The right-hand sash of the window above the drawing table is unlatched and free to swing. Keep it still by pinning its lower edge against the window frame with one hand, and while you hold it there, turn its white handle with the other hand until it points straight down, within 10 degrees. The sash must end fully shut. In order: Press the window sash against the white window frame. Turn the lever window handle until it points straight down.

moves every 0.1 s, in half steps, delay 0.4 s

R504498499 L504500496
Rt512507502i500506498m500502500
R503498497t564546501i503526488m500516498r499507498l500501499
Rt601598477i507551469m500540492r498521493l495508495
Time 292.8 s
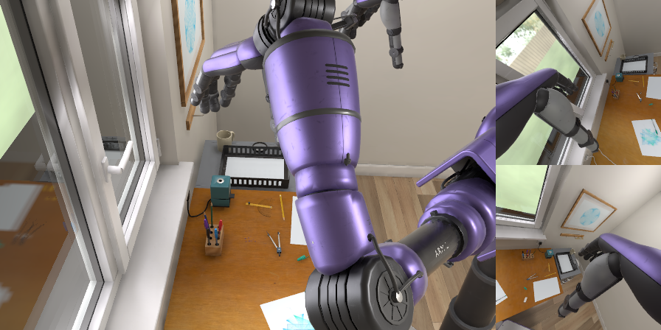C539 R590660580500600500434500575168t526481716i537682718m507683719r478684713l451681680e710594628 L501652475499600500566500425168t526519716i537318718m507317719r478316713l451319680e543647348

Rt588641441i509559458m501560479r494551474l489517488
Rt517649418i507541467m501563465r493551471l482532473
Rt468607436m501535476r494542469l484528473
Rt461554467i501506493m500518484r497520482l489519481
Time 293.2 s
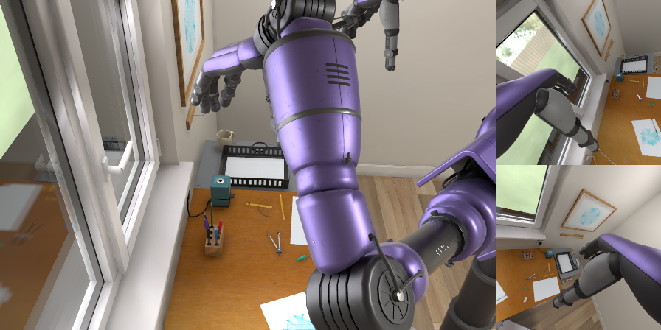C539 R590660580500600500434500575163t568506720i538696713m507693719r478688712l451679681e710594628 L501652475500600500566500425168t526519716i537318718m507317719r478316713l451319680e544647348

Rt481515492m500509491r498511489l495508491
Rt493503500i501509489l498504494
R501500496t497501501l500500499 L503502494
R501506496e483532514 L503508494e506470508
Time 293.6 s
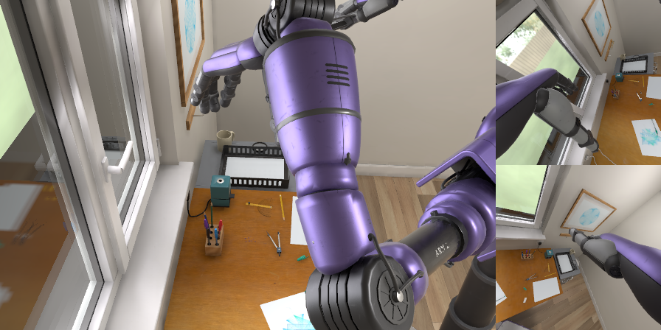C539 R590660580500600500434500575051t610673634i546742681m508760687r470747678l434707659e710594628 L501652475500600500566500425168t526519716i537318718m507317719r478316713l451319680e544647348

R503514497t499501498l499505493e480546517 L503514494e509476508
R503522497t502500499e479556518 L503522494e509482508
R503528497t501500498e480560517 L504528496e509490508
R503536497t500500499e480566517 L504536496e509498508
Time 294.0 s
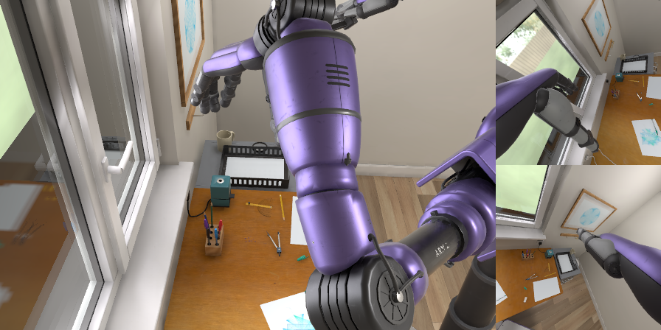C539 R590660580500600500434500575050t598681632i546745677m508769679r469754671l432709657e710594628 L501652475500600500566500425168t526519716i537318718m507317719r478316713l451319680e543647348

R501544496e480572517 L504542493e507506507
R501548496e482574518 L503548494e504512507
R503550497e482574518 L504552496e503516508
R503548497e483570517 L504550496e504510510
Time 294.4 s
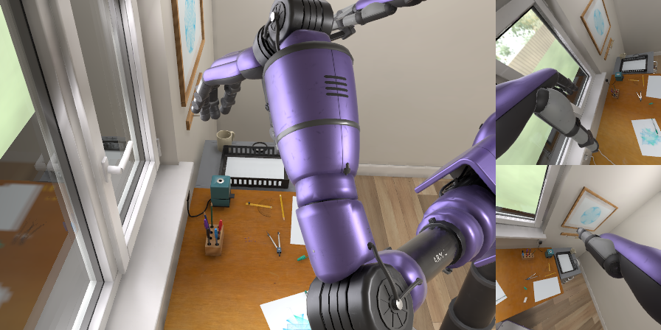C539 R590666580500600500434500575050t598681630i546746677m508769679r469754671l431711655e708601630 L501658475500600500566500425168t526519716i537318718m507317719r478316713l451319680e544651348

R503542497e485566516 L503542494e506504508
R503538497e485564513 L503538494e507500510
R503538497e486564514 L504538493e509502508
R503538497e487564513 L506538494e509502508
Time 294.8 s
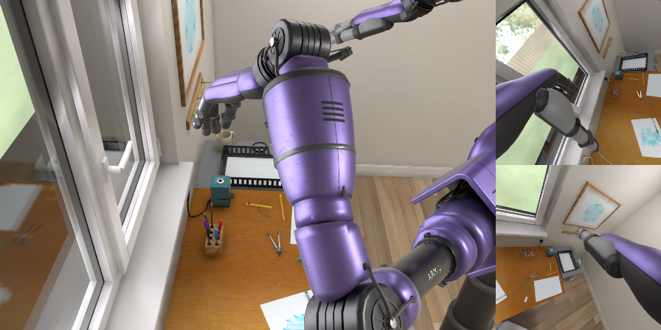C539 R590677580500600500434500575049t597682630i546746677m508769679r469754671l431711655e707613631 L501669475500600500566500425168t526519716i537318718m507317719r478316713l451319680e544662348

R501538496e487564513 L504540496e507504510
R501542496e487566513 L503544494e506506508
R503544497e486566514 L503544494e504510510
R503540497e486564514 L503540494e504506510
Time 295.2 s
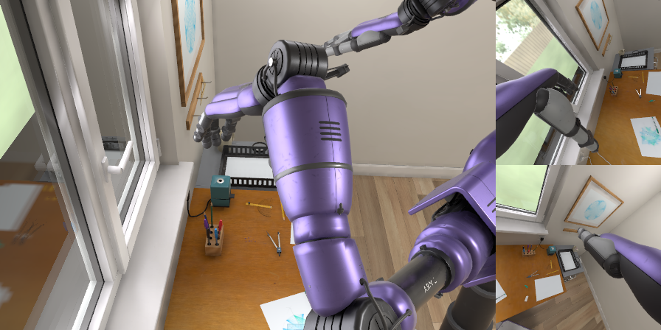C539 R590687580500600500434500575049t597682630i546746677m508769679r469754671l431711655e706624632 L501678475500600500566500425168t526519716i537318718m507317719r478316713l451319680e544671348

R503538497e487560513 L504540496e504502510
R503538497e487560513 L504538496e504502510
R503538497e487562513 L504538496e504504510
R503538497e487562513 L503538494e504504510
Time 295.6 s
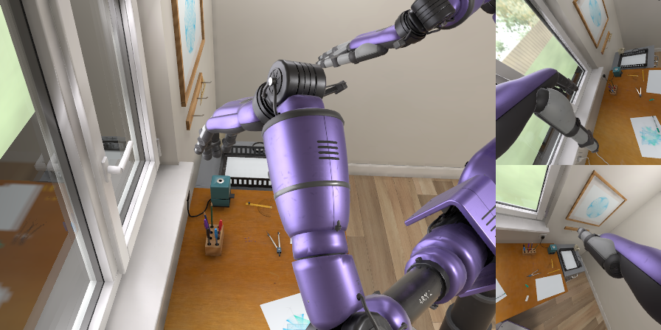C539 R590696580500600500434500575049t597681630i546746677m508769679r469754671l431711655e705634633 L501687475500600500566500425168t526519716i537318718m507317719r478316713l451319680e544680347

R503538497e487560513 L503538494e504504510
R503536497e487558513 L503538494e504504510
R501536496e487558513 L503538494e504504510
R501536496e487558513 L503536494e504504510
